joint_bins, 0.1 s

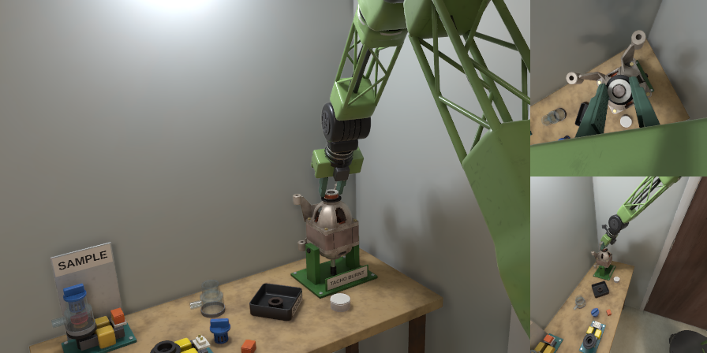R joints 16 41 98 1 12 -1, 966 -256 1015, 48 -13 -87, -27 -96 0, 35. Torso joints 665. Camera -121 475 1513, 84 -43 -32, -47 -88 -7

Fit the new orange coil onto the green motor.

128 128 128 128 128 128 115 128
